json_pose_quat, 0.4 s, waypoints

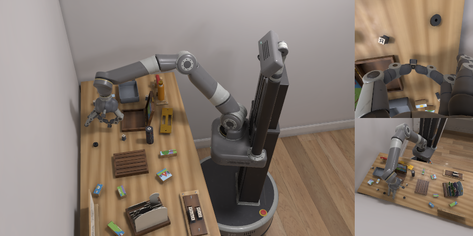R 705 67 64, 4 0 -100, 100 0 4, 7, tips 0 -18 158, 30 110 168, 0 13 160, -30 109 169. Base. Camera 254 1374 1433, 5 -71 -71, -100 -8 1
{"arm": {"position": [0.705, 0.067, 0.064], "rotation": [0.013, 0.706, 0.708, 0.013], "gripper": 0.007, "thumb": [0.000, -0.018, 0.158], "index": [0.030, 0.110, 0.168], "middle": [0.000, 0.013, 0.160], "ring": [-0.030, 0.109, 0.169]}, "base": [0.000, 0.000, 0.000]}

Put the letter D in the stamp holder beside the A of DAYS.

{"arm": {"position": [0.683, 0.129, 0.097], "rotation": [0.124, 0.589, 0.788, 0.129], "gripper": 0.000, "thumb": [0.000, -0.016, 0.158], "index": [0.030, 0.106, 0.171], "middle": [0.000, 0.008, 0.158], "ring": [-0.030, 0.114, 0.165]}}
